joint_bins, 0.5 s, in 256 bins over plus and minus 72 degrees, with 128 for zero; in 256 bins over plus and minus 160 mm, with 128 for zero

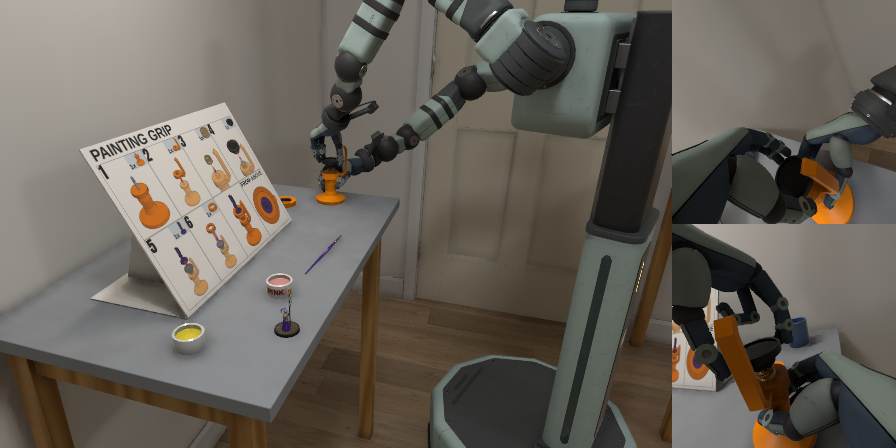R joints 72 -2 54 57 -20 -3 -15, 526 207 843, -27 86 -43, 95 30 1, 24, tips 13 19 105, 18 56 105, 4 56 105, -10 56 102. L joints 130 1 -15 111 -27 15 -9, 525 208 909, -3 -17 -99, -99 12 1, 51, tips 12 -7 105, 20 -71 106, 5 -71 105, -8 -34 55. Torso joints 743. Base. Camera -244 1151 1258, 57 -72 -40, -78 -62 0

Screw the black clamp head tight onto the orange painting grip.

128 128 128 128 128 128 128 29 128 128 128 128 128 128 128 128 128 128 128 128 130 124 131 132 139 133 144 159 128 127 128 128 128 128 128 129 128 128 128 129 128 128 128 128
